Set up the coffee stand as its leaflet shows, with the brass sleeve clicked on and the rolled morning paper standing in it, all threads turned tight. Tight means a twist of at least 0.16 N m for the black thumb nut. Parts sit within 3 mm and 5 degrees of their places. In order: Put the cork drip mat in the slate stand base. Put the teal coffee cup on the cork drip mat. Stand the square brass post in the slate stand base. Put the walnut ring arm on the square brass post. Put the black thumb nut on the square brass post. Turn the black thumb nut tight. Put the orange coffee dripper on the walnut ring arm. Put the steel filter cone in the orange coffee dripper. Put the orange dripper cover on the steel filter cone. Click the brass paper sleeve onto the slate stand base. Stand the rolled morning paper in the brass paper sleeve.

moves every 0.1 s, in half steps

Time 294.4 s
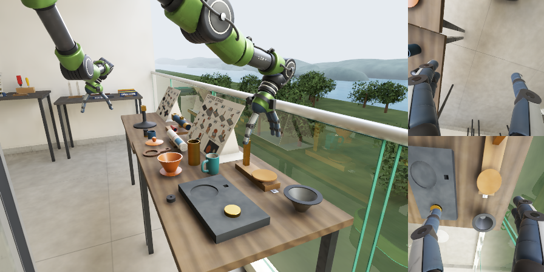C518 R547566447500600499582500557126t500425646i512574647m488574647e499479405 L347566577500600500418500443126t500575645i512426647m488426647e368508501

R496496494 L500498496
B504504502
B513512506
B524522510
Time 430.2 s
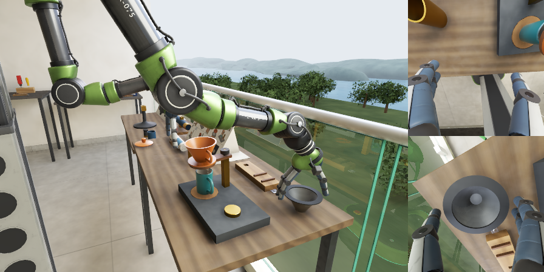C518 R575603416500600499400500494126t500425646i512574646m488573646e481517386 L467574467500600500523500403126t500575646i512427647m488427647e380528461

Rt500505499 Lt500488500i500512500m500512500
Rt500504500i500495500m500495500 Li500511500m500511500
Rt500505500i500495500m500495500 Lt500490499i500510499m500511499
Rt500506500i500495500m500495500 Lt500490500i500511500m500511500
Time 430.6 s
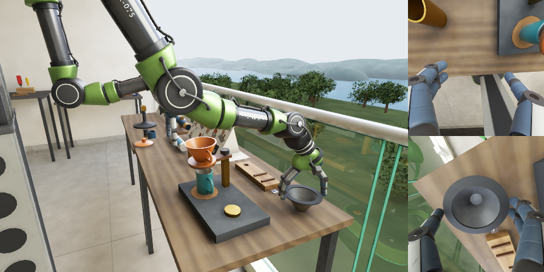C518 R575603416500600499400500494116t500432646i512565647m488565647e481517386 L467574467500600500523500403100t500560646i512443647m488443647e380528461

Ri500495500m500495500 Lt500489500i500511500m500511500
Rt500505500i500495500m500495500 Lt500489500i500512500m500512500
Rt500502500i500499500m500499500 Lt500489500i500511500m500512500
Rt500506502i500497501m500497501 Lt500489500i500511500m500512500
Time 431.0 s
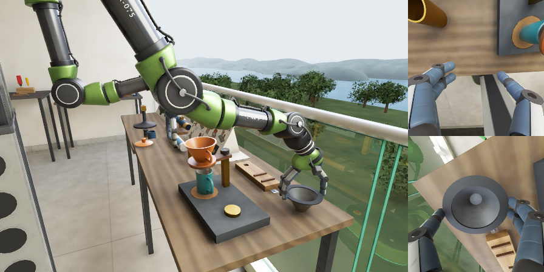C518 R575603416500600499400500494111t500435645i512563646m488563646e481517386 L467574467500600500523500403073t500546646i512456647m488457647e380528461

Rt500511503i500493502m500493502 Lt500489500i500512500m500512500
Rt500513502i500490502m500490502 Lt500489500i500512500m500512500
Lt500488500i500510500m500505500
Ri500489502m500490502 Lt500495500i500505500m500505500
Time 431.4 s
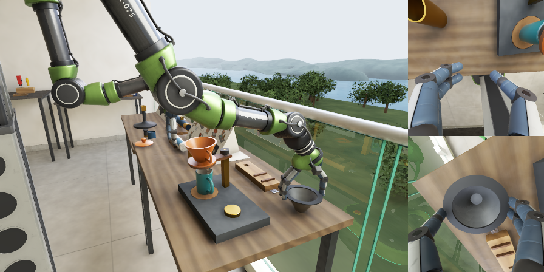C518 R575603416500600499400500494108t500437646i512563647m488562647e481517386 L467573467500600500523500403047t500533646i512469647m488468647e380528461

Li500501500m500501500
Lt500496499i500504499m500505499
Lt500497500i500502500m500502500
R498492500 L493500507500498500500t500495499i500504499m500503499
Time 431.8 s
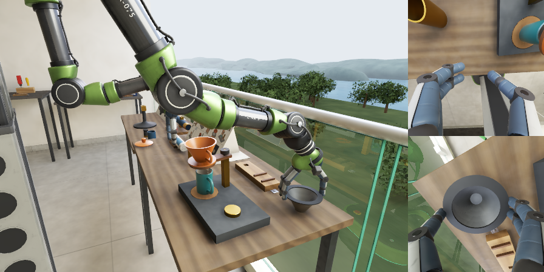C518 R575603416500600499400500494108t500437645i512562647m488562647e481517386 L467573467500600500523500403041t500530646i512472647m488471646e380528461

R498480500 L486502521500496500500t500499500i500499500m500501500
R496466500 L475506538500490500500i500499500
R492452501 L467508557500486500500t500501500
R484434503 L456512576500480500500m500499500
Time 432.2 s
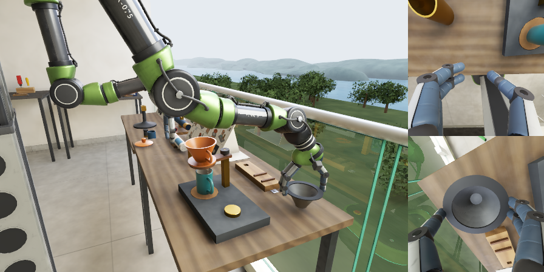C518 R575598416500600500400500494108t500437645i512562647m488562647e479518386 L464575473500600500528500404040t500529645i512472646m488472646e378528460

R472414506 L446516595500472500500
R457398510500502500500 L437518610500464500500
R437386515 L432520620500458500500
R421382518500502500500 L430522620500452500500
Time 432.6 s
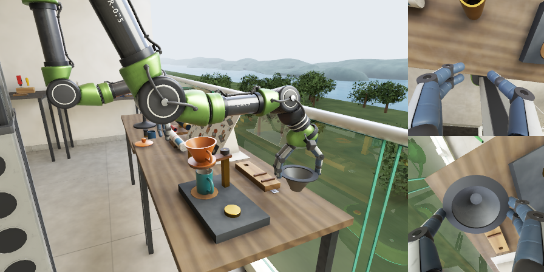C518 R568583418501600500400501495108t500437645i512562647m488562647e472522384 L454577490500600499546499411041t500529645i512472646m488471646e374528459

R407382522500502498500 L432520620502450500500
R399386522502504498500 L435520616502450502500
R392390523 L437520612502450502500
R388396523500504500500 L439520607502450502500
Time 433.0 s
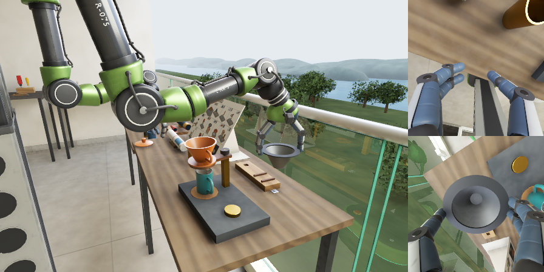C518 R553565422503600500400503497108t500437645i512562647m488562647e460525381 L444581508500600499568499426041t500529645i512472646m488471646e373528458

R386400523500504500500 L440518605502450500500
R384404526500504500500 L440518605502448500500
R380406526500504498500 L440518605502448500500
R378410528500504498500 L440518605502448502500
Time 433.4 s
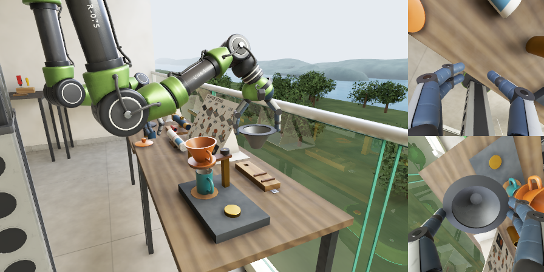C518 R535550426504600500400504499108t500437645i512562647m488562647e451527378 L435584525501600499585499448041t500529645i512472646m488471646e375528460

R376414528 L441520607502450502500
R372420529500504500500 L439520607502450502500
R368430527500504500500 L439522611502450500500
R362452525502504500500 L437524613502450500500
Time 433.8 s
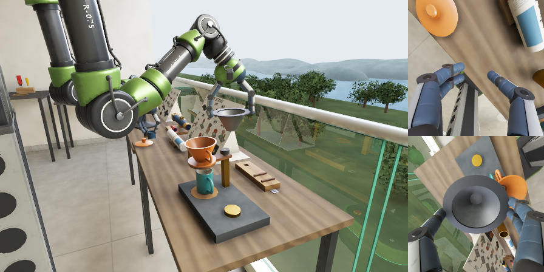C518 R515538430505600500400505501108t500437645i512562647m488562647e445528376 L426587542500600500596500473041t500529645i512472646m488471646e377528465

R359482522 L433526618500450500500
R373520512504502500500 L433528618500454500500
R402560502504502500500 L435530614502458500500
R435582495 L442530599502464502500
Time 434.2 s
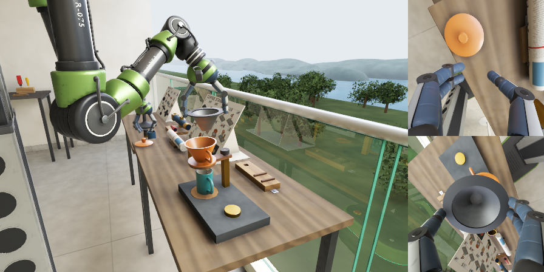C518 R497541432506600502400506502108t500437645i512562647m488562647e438528367 L416592560501600499600499497041t500529645i512472646m488471646e378526476

R465586493502500500500 L451528584502472502500
R483576493 L463528565502480502500
R494562495 L474528548502486500500
R496548496 L481524532502490500500
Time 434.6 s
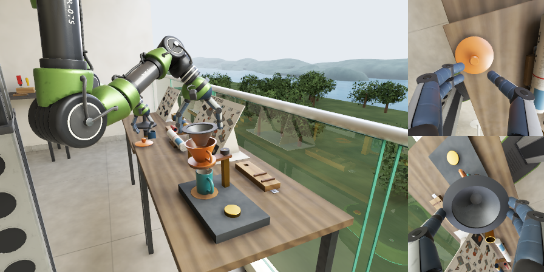C518 R494553432507600502400506502108t500437645i512562647m488562647e434527359 L410597571500600499600500509041t500529645i512472646m488471646e379524485

R498536496
R498526496
hold
hold
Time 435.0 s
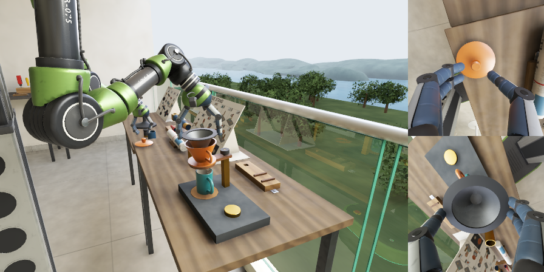C518 R494557432506600502400506502108t500437645i512562647m488562647e433527357 L409598572500600500599500510041t500529645i512472646m488471646e378524487

L500500498
R500500498
hold
L500498498
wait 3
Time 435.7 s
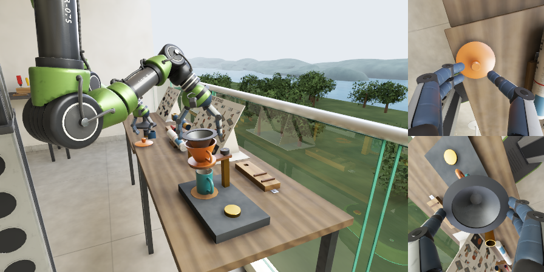C518 R494557432507600503400506502108t500437645i512562647m488562647e433527357 L409599572500600500599500510041t500529645i512472646m488471646e378524487

hold
R502500496 L500496496
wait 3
R500500496
R500504496502500500500
R500506496
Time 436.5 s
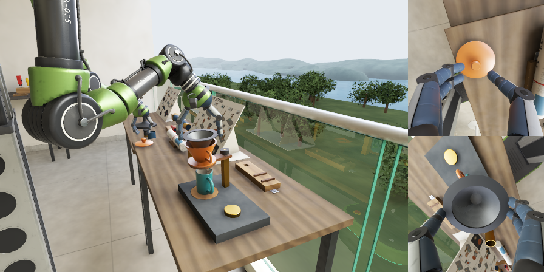C518 R494558432507600503400506502108t500437645i512562647m488562647e433527357 L409598572500600500599500510041t500529645i512472646m488471646e378524487

R500510496
R500510496502500498500
R500512496
R500512498
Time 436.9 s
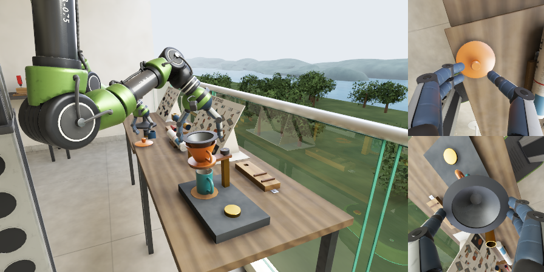C518 R494560431507600504400507502108t500437645i512562647m488562647e432527356 L409598572500600500599500510041t500529645i512472646m488471646e378524487

R500514498
R500514498
R500514498
R498512496
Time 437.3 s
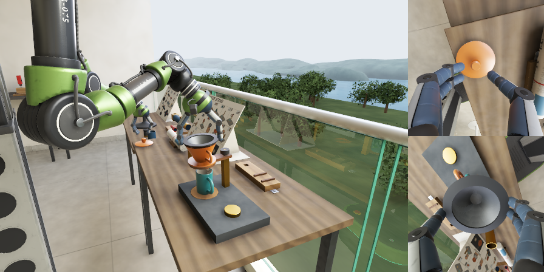C518 R494562432507600504400507502108t500437645i512562647m488562647e432526356 L409598572500600500599500510041t500529645i512472646m488471646e378524487

R498512496
R498512496
hold
R500504498
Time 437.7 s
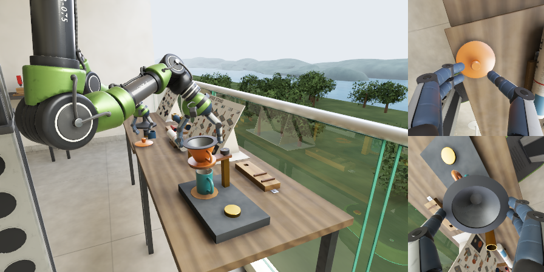C518 R494564431507600504400507502108t500437645i512562647m488562647e432526355 L409598572500600500599500510041t500529645i512472646m488471646e378524487

hold
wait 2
R500502498t500509502i500493501m500493501 L502506498500504500500
Rt500503501i500498501m500498501 L502516498500508500500
Rt500499500i500501500m500501500 L504530498500512502500
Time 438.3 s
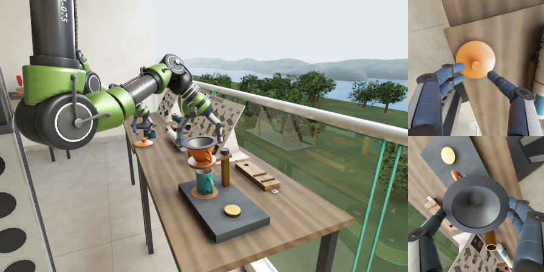C518 R494564431507600504400507502109t500436645i512563647m488562647e432526355 L409599572500600500600500509041t500529645i512472646m488471646e379524487

R500498498t500498500i500502500m500502500 L502540498500512502500
R500488498t500497500i500503500m500503500 L502542496
R498478496t500496500i500504500m500504500 L500540496
R497468484500504500500t500491500i500509500m500509500 L500534496
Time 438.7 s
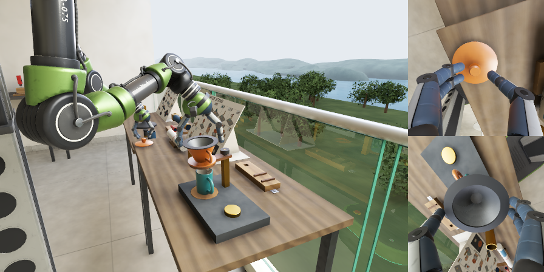C518 R494563431507600504400507502117t500433645i512566647m488566647e432526355 L410606572499600500600501504041t500529645i512472646m488471646e379523490

R493466468500508502500t500492500 L498526498
R489478441500514502500 L498518498
R483494413498522504500
R479512387498532506500 L500502496
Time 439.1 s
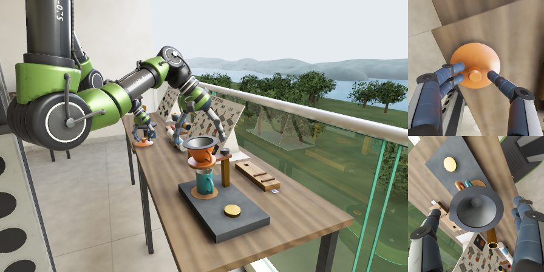C518 R493559424507600503401506508126t500425645i512574647m488574647e429525351 L410610572499600500600501504041t500529645i512472646m488471646e379522492

R473526372497540508500
R473538366497542508500
R473544372497542508500
R477546392498534506500
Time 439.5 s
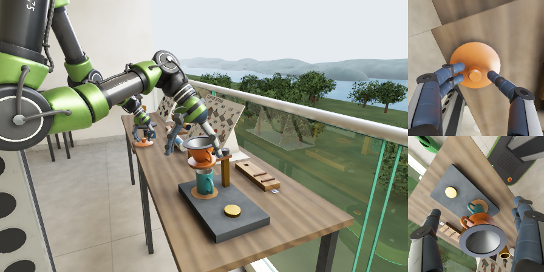C518 R489564405502600501404502529126t500425645i512574647m488574647e417521342 L410610572500600500600500504041t500529645i512472646m488471646e379522492

R483546413498528504500
R487546439498520502500
R491542459498514502500
R494530476
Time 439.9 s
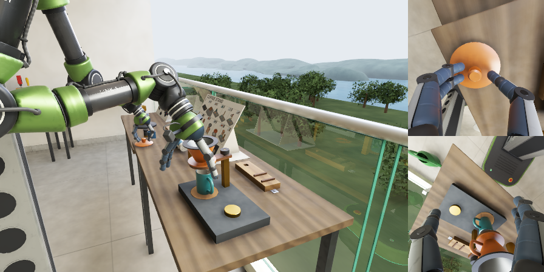C518 R487571393500600500409500541126t500425645i512574647m488574647e409517340 L410610572499600500600501504041t500529645i512472646m488471646e379522492

hold
hold
hold
hold
Rt500505500i500496500m500496500 Lt500496500i500504500m500503500
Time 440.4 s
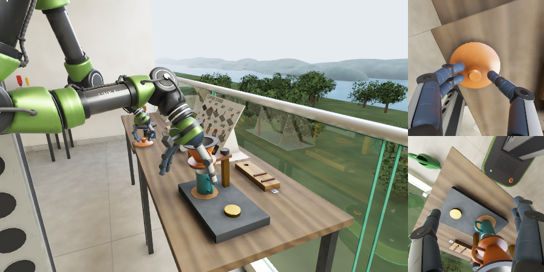C518 R486573392500600500410500543126t500425645i512574647m488574647e408517340 L410610572499600500600501504041t500529645i512472646m488471646e379522492

Rt500513500i500488500m500488500 Li500505500m500504500
Rt500512500i500489500 Lt500496500m500504500
Rt500511499i500489499m500490499 Lt500496500i500505500m500504500
Rt500511500i500489500m500490500 Lt500496500i500505500m500504500
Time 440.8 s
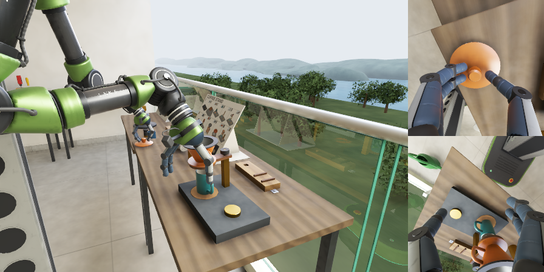C518 R486573392500600500410500543106t500438645i512561647m488561647e408517340 L410610572499600500600501504032t500525645i512477646m488475646e379522492

Rt500512500i500489500m500489500 Lt500496500m500504500
Rt500512500i500488500m500489500 Lt500496500i500505500m500504500
Rt500505500i500496500m500491500 Lt500496500i500505500m500504500
Rt500504500i500496500m500496500 Lt500496500m500504500
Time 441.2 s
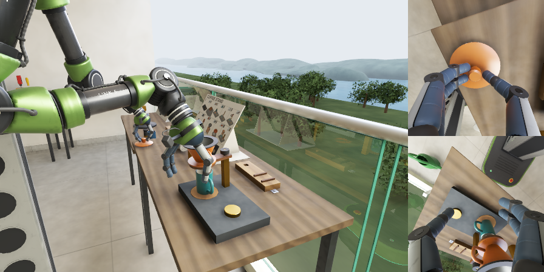C518 R486573392500600500410500543080t500451645i512548647m488548647e408517340 L410610572499600500600501504022t500520645i512482647m488480646e379522492

Ri500499500m500500499 Lt500496500i500499500m500504500
Rt500507500i500495500m500497500 Lt500501500i500499500m500504500
Rt500502500i500499500m500499500 Lt500501500m500504500
Rt500499500i500499500m500499500 Lt500499500i500501500m500499500
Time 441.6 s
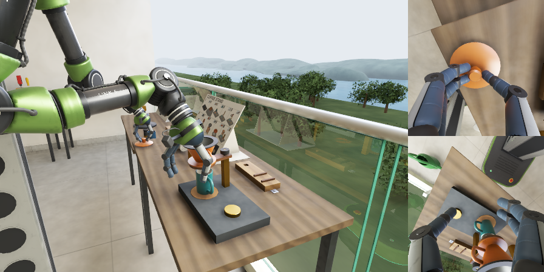C518 R486573392500600500410500543073t500456645i512546647m488546647e408517340 L410610572499600500600501504019t500519645i512482647m488484647e379522492

Lt500494499i500504499m500502499
Lt500493498i500505499m500503499
Lt500493498m500504499
Lt500493497i500506498m500505498
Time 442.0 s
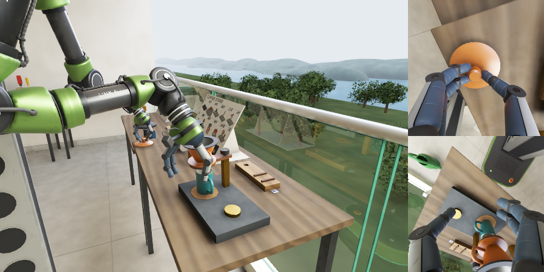C518 R486573392500600500410500543075t500453645i512546647m488546647e408517340 L410610572499600500600501504016t500516645i512483647m488484646e380522492

L500488498t500492497i500507498m500506498
L502476496i500507497
L507466485t500492497i500508497m500507498
L516460471500502500500
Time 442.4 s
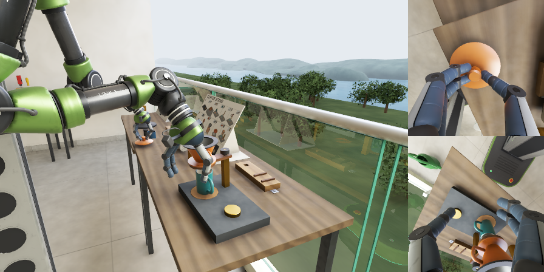C518 R486573392500600500410500543075t500453645i512546647m488546647e408517340 L410607571500600500600500504015t500516645i512483646m488484646e379523490

L526452450500504500500t500491497
R500500496 L538446431500506498500t500490496i500509497m500508497
L549440412500508498500t500489496i500510497m500509497
L558436399502510498500
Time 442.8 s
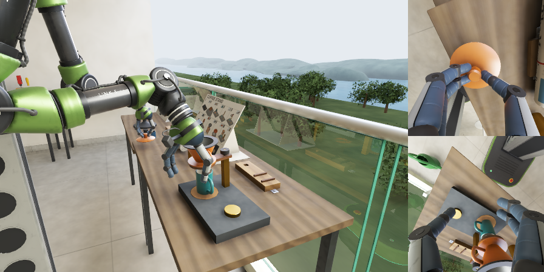C518 R486573392500600500410500543075t500453645i512546647m488546647e408517340 L416599561500600500600500500015t500516645i512483646m488485646e379526480

L561434389502512500500
L565434384502514500500i500510496
L565436382500514498500
L567438384500514498500
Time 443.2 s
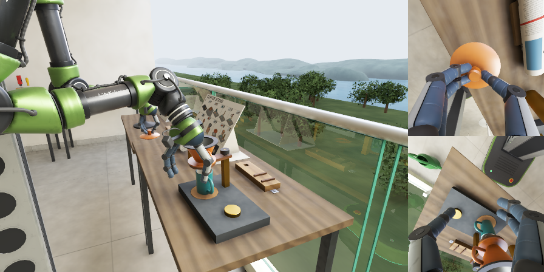C518 R487573392500600500410500543075t500453645i512546647m488546647e408517340 L427589543500600502600500493015t500516645i512484646m488485646e377528465

L567438382500516498500
L567438382500516498500
L565440382500518498500
L567440382500518498500
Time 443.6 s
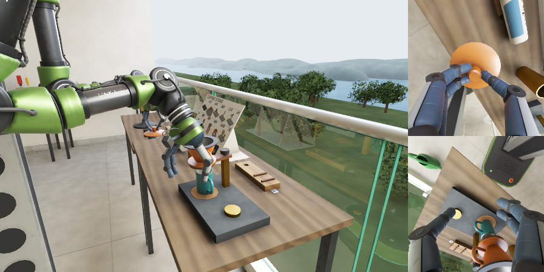C518 R486573392500600500410500543075t500453645i512546647m488546647e408517340 L437579525501600502599500484015t500516645i512484646m488485646e372528456

L567440382500518498500
L567440382500518496500
L567442384500518496500
L567442382500518496500
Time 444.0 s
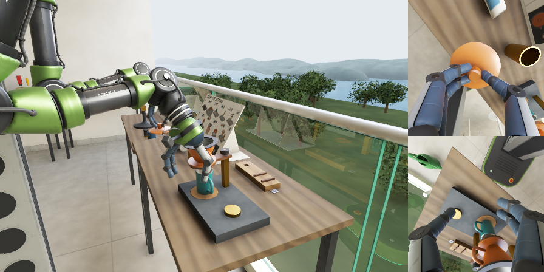C518 R486573392500600500410500543075t500453645i512546647m488546647e408517340 L448570507502600503597499475015t500516645i512484646m488485646e367528453

L567442382500518498500
L569442382500518498500
L569444382500518498500
L569444382500518496500
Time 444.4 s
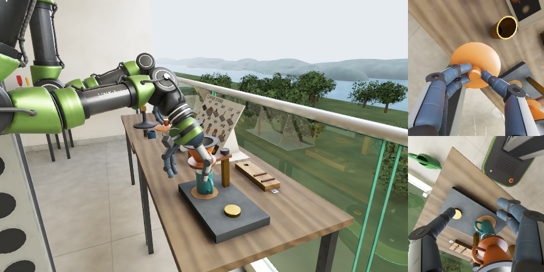C518 R486573392500600500410500543075t500453645i512546647m488546647e408517340 L459561489503600503594499465015t500516645i512484646m488485646e366528455

L568446380500518496500
L568448380500518496500
L570450380500518498500
L570452380500516498500
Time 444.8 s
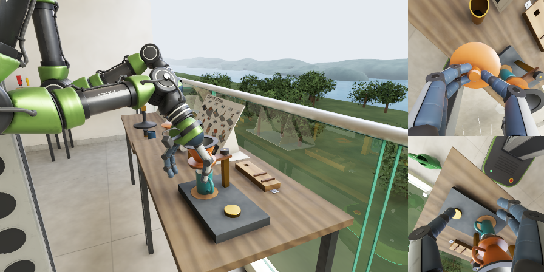C518 R486573392500600500410500543075t500453645i512546647m488546647e408517340 L470554470504600504590498457015t500516645i512484646m488485646e371528459

L570454378500516498500
L570456376500514498500
L570462376500514498500
L570470376500514498500
